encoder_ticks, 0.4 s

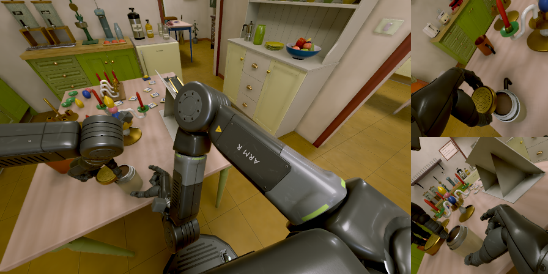R joints 103 -22 -141 122 -164 105 53, 355 116 94, 53 81 -26, 84 -55 0, 60, tips 15 -4 124, 15 98 126, 6 43 74, -9 40 66, -22 39 60. L joints 109 38 -107 126 79 -111 149, 381 215 147, 1 3 -100, -41 -91 -3, 60, tips 14 -5 124, 24 -79 125, 6 -80 126, -10 -43 56, -22 -42 51. Torso joints 314. Base. Camera 83 -21 541, 66 -21 -72, -29 -96 1
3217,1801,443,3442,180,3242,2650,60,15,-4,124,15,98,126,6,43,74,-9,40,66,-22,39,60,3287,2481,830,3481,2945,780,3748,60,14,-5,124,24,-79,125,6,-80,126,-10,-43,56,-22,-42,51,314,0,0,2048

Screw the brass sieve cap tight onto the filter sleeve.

3197,1787,436,3422,182,3259,2656,59,15,-4,124,15,98,126,6,43,73,-10,40,65,-21,40,59,3287,2481,830,3482,2944,781,3747,45,16,-15,124,23,-76,126,5,-75,125,-10,-43,56,-21,-41,51,314,0,0,2048
